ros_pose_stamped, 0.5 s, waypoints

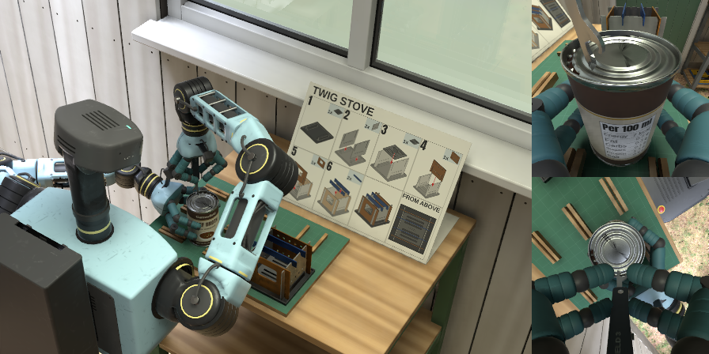R 419 53 175, -8 -7 -99, -84 55 3, 9, tips 19 -12 109, 19 13 109, -19 13 110, -19 -13 109. L 414 38 66, 7 -96 -26, -100 -7 0, 64, tips 19 40 131, 19 -40 131, -19 -41 131, -19 42 131. Base. Camera -690 -845 1415, 64 41 -65, 56 -83 2
right_pose: {position: {x: 0.4193, y: 0.0528, z: 0.1747}, orientation: {x: 0.476, y: -0.878, z: 0.011, w: 0.053}}
right_gripper: {position: 0.0089}
right_thumb: {thumb_x: 0.0186, thumb_y: -0.0124, thumb_z: 0.1093}
right_index: {index_x: 0.0186, index_y: 0.0127, index_z: 0.1092}
right_middle: {middle_x: -0.0186, middle_y: 0.0130, middle_z: 0.1096}
right_ring: {ring_x: -0.0186, ring_y: -0.0130, ring_z: 0.1095}
left_pose: {position: {x: 0.4138, y: 0.0379, z: 0.0659}, orientation: {x: 0.579, y: -0.540, z: 0.447, w: 0.416}}
left_gripper: {position: 0.0638}
left_thumb: {thumb_x: 0.0191, thumb_y: 0.0399, thumb_z: 0.1311}
left_index: {index_x: 0.0186, index_y: -0.0401, index_z: 0.1308}
left_middle: {middle_x: -0.0186, middle_y: -0.0414, middle_z: 0.1315}
left_ring: {ring_x: -0.0186, ring_y: 0.0422, ring_z: 0.1306}
base: {forward: 0.0000, left: 0.0000, turn_left: 0.000}

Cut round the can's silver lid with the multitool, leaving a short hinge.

right_pose: {position: {x: 0.4234, y: 0.0591, z: 0.1765}, orientation: {x: 0.474, y: -0.879, z: 0.012, w: 0.054}}
right_gripper: {position: 0.0092}
right_thumb: {thumb_x: 0.0186, thumb_y: -0.0130, thumb_z: 0.1087}
right_index: {index_x: 0.0186, index_y: 0.0129, index_z: 0.1094}
right_middle: {middle_x: -0.0186, middle_y: -0.0031, middle_z: 0.0961}
right_ring: {ring_x: -0.0186, ring_y: 0.0027, ring_z: 0.0981}
left_pose: {position: {x: 0.4146, y: 0.0379, z: 0.0645}, orientation: {x: 0.581, y: -0.540, z: 0.446, w: 0.415}}
left_gripper: {position: 0.0484}
left_thumb: {thumb_x: 0.0191, thumb_y: 0.0290, thumb_z: 0.1303}
left_index: {index_x: 0.0186, index_y: -0.0240, index_z: 0.1288}
left_middle: {middle_x: -0.0186, middle_y: -0.0258, middle_z: 0.1305}
left_ring: {ring_x: -0.0196, ring_y: 0.0261, ring_z: 0.1295}
base: {forward: -0.0003, left: 0.0005, turn_left: 0.000}
